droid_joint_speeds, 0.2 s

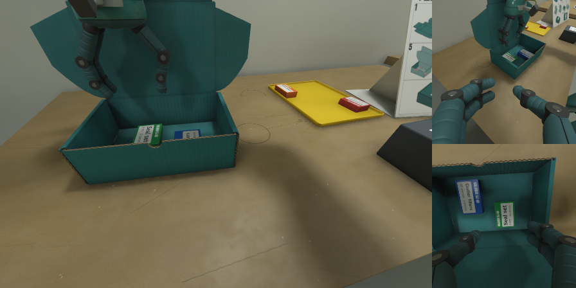R joints 87 32 -63 79 80 -94 -9, 513 -35 124, 1 1 -100, 30 95 1, 73, tips 0 -45 145, 12 44 147, -12 44 146. L joints 41 101 -45 121 144 -31 23, 418 242 192, 34 -74 -58, -91 -42 0, 27, tips 0 23 145, 12 -22 146, -12 -22 146. Torso joints 474. Base. Head -26 40. Camera 184 -37 235, 69 -34 -64, -44 -90 0

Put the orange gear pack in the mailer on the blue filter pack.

[-0.12, 0.52, 0.03, 0.64, 0.14, -0.06, 0.72, 0.30, 0.000, 0.000, 0.000, 0.000, 0.000, 0.000, 0.000, 0.000, 0.000, 0.00, 0.01, 0.00, 0.01, 0.00, 0.01, 0.00, 0.78, 0.000, 0.000, 0.000, 0.000, 0.000, 0.000, 0.000, 0.000, 0.000, 0.000, 0.000, 0.000, 0.00, 0.00, 0.00]
